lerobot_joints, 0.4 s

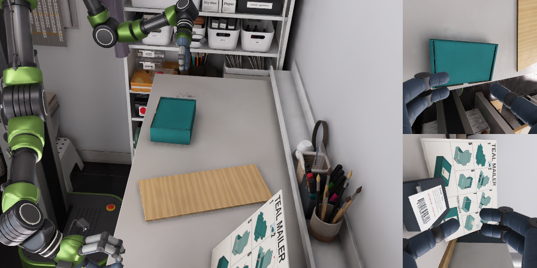R joints 74 35 47 42 -72 -80, 453 -788 173, 99 -5 -13, 13 -3 99, 26, tips 0 -22 129, 12 21 131, -12 21 131. L joints -4 14 102 64 -101 112, 528 40 227, 0 -38 -93, -7 -92 38, 54, tips 0 36 134, 12 -35 134, -12 -35 135. Torso joints 826. Base. Camera 608 -1318 923, 0 81 -59, 100 3 5
{"right_j1.pos": 74.0, "right_j2.pos": 34.8, "right_j3.pos": 47.4, "right_j4.pos": 42.5, "right_j5.pos": -72.3, "right_j6.pos": -80.4, "right_grip.pos": 21, "right_thumb_x.pos": 0.0, "right_thumb_y.pos": -22.2, "right_thumb_z.pos": 129.5, "right_index_x.pos": 11.5, "right_index_y.pos": 20.7, "right_index_z.pos": 130.7, "right_middle_x.pos": -11.5, "right_middle_y.pos": 21.3, "right_middle_z.pos": 130.7, "left_j1.pos": -3.6, "left_j2.pos": 14.0, "left_j3.pos": 102.3, "left_j4.pos": 64.4, "left_j5.pos": -101.0, "left_j6.pos": 112.1, "left_grip.pos": 43, "left_thumb_x.pos": 0.0, "left_thumb_y.pos": 36.1, "left_thumb_z.pos": 133.8, "left_index_x.pos": 11.5, "left_index_y.pos": -34.9, "left_index_z.pos": 134.2, "left_middle_x.pos": -11.5, "left_middle_y.pos": -34.9, "left_middle_z.pos": 135.0, "t1.pos": 826.2, "forward.pos": 0.0, "left.pos": 0.0, "turn_left.pos": 0.0}

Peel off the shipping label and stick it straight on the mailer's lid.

{"right_j1.pos": 74.6, "right_j2.pos": 34.9, "right_j3.pos": 47.2, "right_j4.pos": 42.0, "right_j5.pos": -71.8, "right_j6.pos": -81.6, "right_grip.pos": 20, "right_thumb_x.pos": 0.0, "right_thumb_y.pos": -21.7, "right_thumb_z.pos": 129.8, "right_index_x.pos": 11.5, "right_index_y.pos": 20.6, "right_index_z.pos": 130.8, "right_middle_x.pos": -11.5, "right_middle_y.pos": 21.5, "right_middle_z.pos": 130.8, "left_j1.pos": -3.6, "left_j2.pos": 14.0, "left_j3.pos": 102.2, "left_j4.pos": 64.3, "left_j5.pos": -101.0, "left_j6.pos": 112.1, "left_grip.pos": 42, "left_thumb_x.pos": 0.0, "left_thumb_y.pos": 36.0, "left_thumb_z.pos": 133.8, "left_index_x.pos": 11.5, "left_index_y.pos": -34.8, "left_index_z.pos": 134.3, "left_middle_x.pos": -11.5, "left_middle_y.pos": -34.7, "left_middle_z.pos": 135.2, "t1.pos": 826.2, "forward.pos": -0.1, "left.pos": 0.1, "turn_left.pos": 0.0}
